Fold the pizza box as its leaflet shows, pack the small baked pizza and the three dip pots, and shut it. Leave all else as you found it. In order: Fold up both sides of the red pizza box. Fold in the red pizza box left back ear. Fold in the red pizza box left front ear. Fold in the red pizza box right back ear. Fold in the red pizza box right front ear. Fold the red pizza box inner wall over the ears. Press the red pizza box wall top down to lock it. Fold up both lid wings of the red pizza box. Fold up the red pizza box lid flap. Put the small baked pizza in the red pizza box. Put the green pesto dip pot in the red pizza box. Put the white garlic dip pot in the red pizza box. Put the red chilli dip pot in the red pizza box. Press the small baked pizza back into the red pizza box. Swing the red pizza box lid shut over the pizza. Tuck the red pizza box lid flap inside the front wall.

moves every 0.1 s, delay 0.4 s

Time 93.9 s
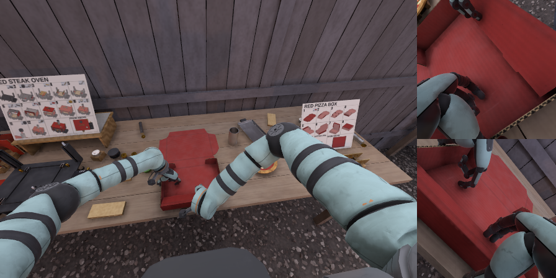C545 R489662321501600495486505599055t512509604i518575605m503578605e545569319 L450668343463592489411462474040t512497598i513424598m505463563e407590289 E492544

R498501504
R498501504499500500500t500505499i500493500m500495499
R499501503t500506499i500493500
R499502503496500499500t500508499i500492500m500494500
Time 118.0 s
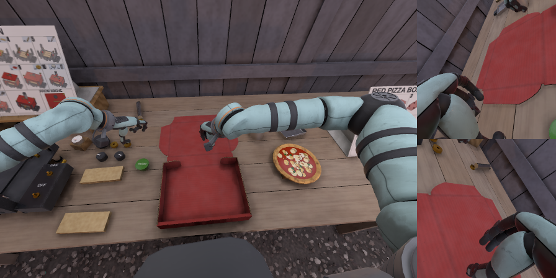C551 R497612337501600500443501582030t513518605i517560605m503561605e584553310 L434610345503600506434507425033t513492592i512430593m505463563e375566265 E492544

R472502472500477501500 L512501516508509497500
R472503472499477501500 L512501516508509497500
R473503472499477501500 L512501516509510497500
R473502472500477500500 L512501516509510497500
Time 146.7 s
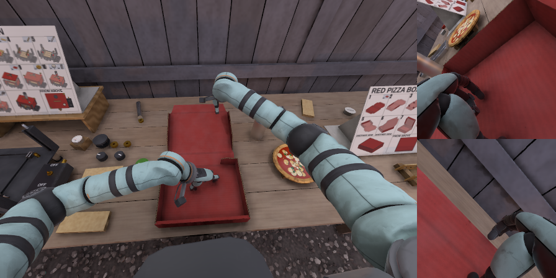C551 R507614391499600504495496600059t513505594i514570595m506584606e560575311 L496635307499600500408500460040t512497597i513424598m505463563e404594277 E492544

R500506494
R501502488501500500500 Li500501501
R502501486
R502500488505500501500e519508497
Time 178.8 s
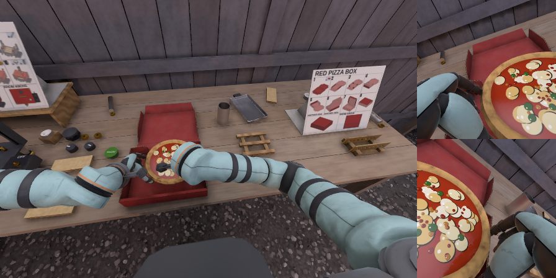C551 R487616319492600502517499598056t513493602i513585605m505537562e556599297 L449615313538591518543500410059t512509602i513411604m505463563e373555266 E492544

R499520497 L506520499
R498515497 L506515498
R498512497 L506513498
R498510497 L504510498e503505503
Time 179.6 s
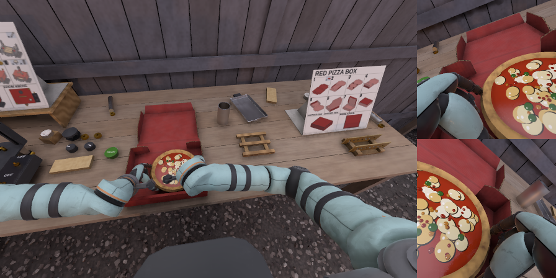C551 R488631318492600502517499598056t513493602i513585605m505537562e561602294 L450631313538591518543500410059t512509602i513412604m505463563e376568265 E492544

L495499495i502506501
Lt498502502i501502500
Ri500498501 Lt496503501i499500499
Ri499498501 Li499499499
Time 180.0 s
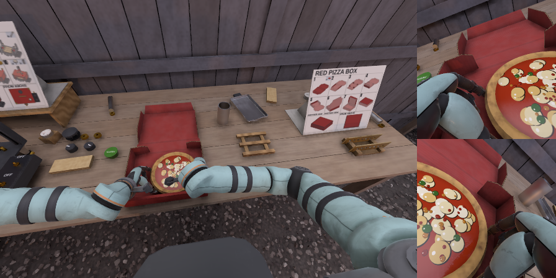C551 R488634318492600502517499599053t514493602i517580607m505537562e562602294 L447634311538591518542500409054t515508602i516419606m505463563e374567263 E492544

Rt503501501i499499500 Lt498501500i499498500
Ri498502499m499499500 Li498498500
Ri498504499 L502498500
Ri497503499 Li498496499
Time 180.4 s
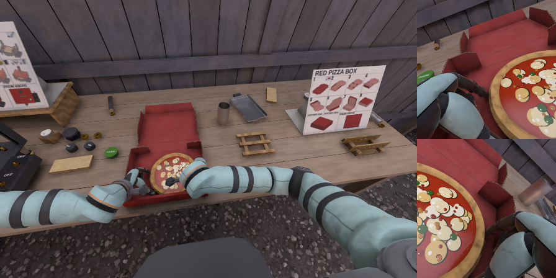C551 R489634318492600502516499599051t515494603i518577607m505537562e563602294 L445634311539590518542500409053t516509603i518423607m505463563e373566262 E492544

Rt501501500 L502498499i498492498
Rt501501500i498501499m501501500 Li498491498
Ri497501499
Li499497499
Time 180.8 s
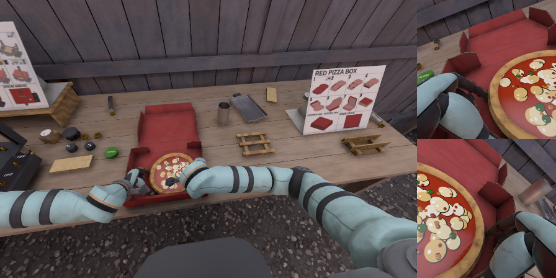C551 R489634318492600502516500599051t517494603i517578607m505536562e563602294 L446634311539590518542500409055t513510603i515421607m505463563e373566262 E492544

Ri498504499
Rt501501500i500506499
hold
Ri501505499
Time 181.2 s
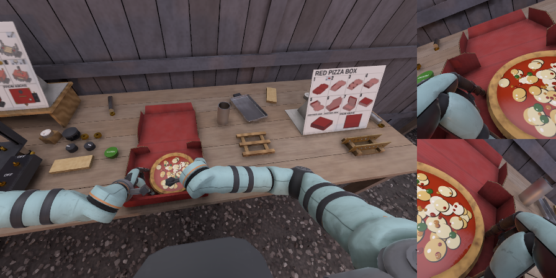C551 R489634317492600502516500599051t517495603i514580606m505537562e563602294 L446634311539591518542500409060t513510603i513412604m505463563e373566262 E492544

R501488500i500504499e499497503 L501488499
R501472500e495497503 L501472499
R501462499t497498501e491499501 L500462500
R501460499t495496500e489496504 L500460499
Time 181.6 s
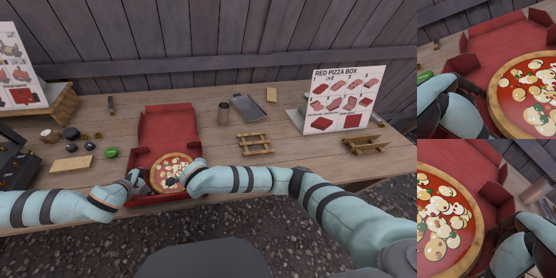C551 R489634317492600502516500599054t517495603i513586605m505537562e563602294 L446634311539590518542500409060t513510603i513411604m505463563e373566262 E492544

R511463507500497499500t496496500e505483515 L491466504499505504500
R525469519500491498500t497497499e527476517 L476476512498512510500
R534472526500487497500t499497499e538478510 L467481517497515514500
R536473528500486497500 L465483517497516514500
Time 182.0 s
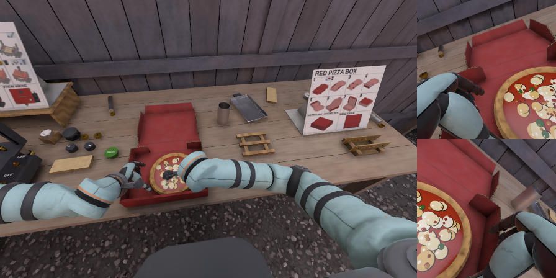C551 R489622318491600501516500599057t516494604i512589604m505537562e561601295 L446622311539590518542500409060t513510603i513411604m505463563e371560262 E492544

R536472527500486497500t500499500 L465483516498516514500
R536472527501486497500 L465483516498516514500
R535473528501486497500 L464483516497516514500
R535474528500486497500e527487495 L464484516497516514500
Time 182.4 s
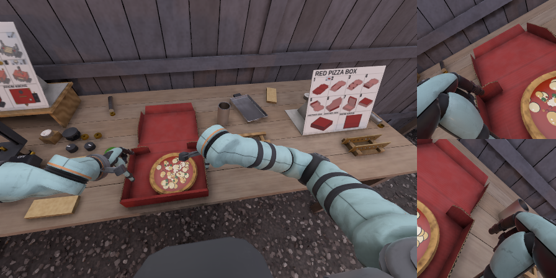C551 R500609326494600500501500600061t513490603i512589604m505537562e570593300 L434612316526596509525502403060t513510603i513411604m505463563e368544256 E492544

R527480520500490498500e517492496 L474487512499512511500
R512490508501496499500
L498497500500501502500
hold
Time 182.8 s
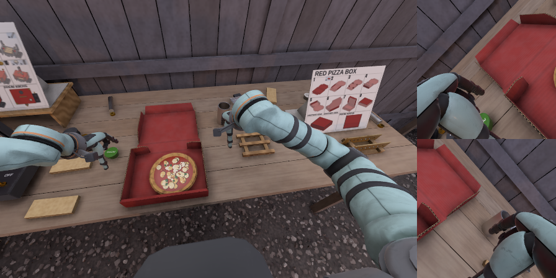C551 R516597339499600500480500598061t513489603i512589604m505537562e585585299 L417605324507600501500501400060t513510603i513411604m505463563e367535250 E492544

hold
hold
R501499499
R502499499 L501499499
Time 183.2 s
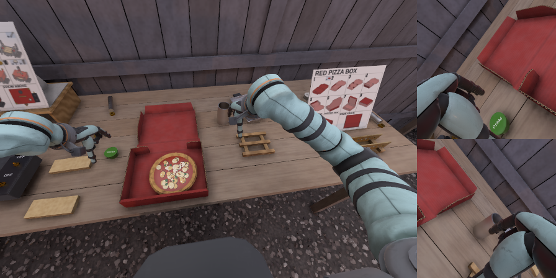C551 R521593343500600500474500596061t513489603i512589604m505537562e590583298 L412603326500600500492500400060t513510603i513411604m505463563e367532248 E492544

hold
hold
hold
hold
Li502500500m499499511
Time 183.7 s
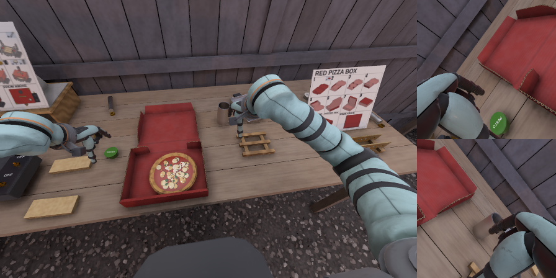C551 R521593343500600500474500596061t513489603i512589604m505537562e590583298 L412603326500600500492500400060t513510603i513411604m505463563e367532248 E492544

Li503500500m499489528
Li504500500m498464540
Li503499500m499454531
Lm499459515
Li501500500m500476502
Lm500488500
Li501502501m500499500
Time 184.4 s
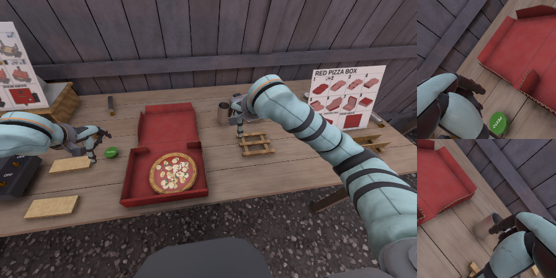C551 R521593343500600500474500596061t513489603i512589604m505537562e590583298 L412603326500600500492500400065t513511603i516411604m504454590e367532248 E492544

L496505504t500495501i500505501m500504500
L489516513m500504500
R500499499 L485523518m500499500
L484524520t500493501i500503501m500501500
